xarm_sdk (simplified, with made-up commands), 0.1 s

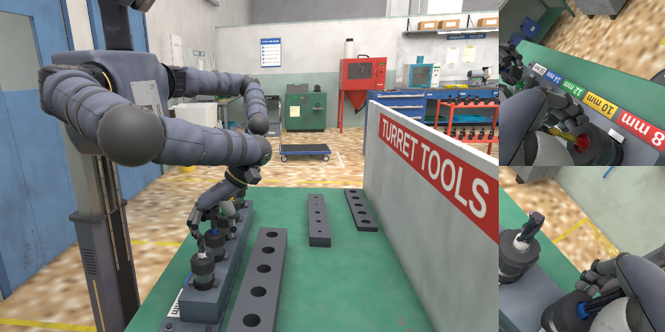R 371 -180 120, 0 0 -100, -93 -37 0, 56, tips 15 11 125, 23 82 125, 7 82 125, -10 41 66, -21 40 59. L 335 119 120, 0 1 -100, 34 94 1, 56, tips 15 -11 124, 24 -82 126, 6 -82 125, -10 -41 66, -22 -39 59. Base. Camera 646 -811 494, -27 92 -29, 96 27 -4
right.set_servo_cartesian([370.5, -179.6, 120.1, 179.9, 0.2, -68.4])
right.set_gripper_position(495)
right.move_thumb(14.7, 11.2, 124.6)
right.move_index(23.5, 82.3, 125.4)
right.move_middle(6.5, 82.1, 125.1)
right.move_ring(-9.7, 40.5, 66.2)
right.move_little(-21.0, 39.6, 59.2)
left.set_servo_cartesian([335.0, 118.5, 119.6, 179.6, -0.1, 160.2])
left.set_gripper_position(496)
left.move_thumb(15.0, -11.2, 124.4)
left.move_index(23.7, -82.1, 125.6)
left.move_middle(6.0, -82.3, 125.4)
left.move_ring(-10.0, -40.7, 65.5)
left.move_little(-21.6, -39.5, 59.2)
base.move(0.0, 0.0, 0.0)

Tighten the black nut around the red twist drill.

right.set_servo_cartesian([370.9, -180.5, 120.0, 179.9, 0.2, -52.9])
right.set_gripper_position(498)
right.move_index(23.5, 82.5, 125.4)
right.move_middle(6.5, 81.8, 125.1)
right.move_little(-20.8, 39.6, 59.3)
left.set_servo_cartesian([333.5, 117.0, 120.4, 180.0, 0.1, 180.2])
left.set_gripper_position(498)
left.move_thumb(15.2, -11.3, 124.4)
left.move_index(23.7, -82.2, 125.6)
left.move_middle(6.0, -83.3, 125.4)
left.move_ring(-10.0, -40.6, 64.7)
left.move_little(-21.3, -39.5, 58.6)
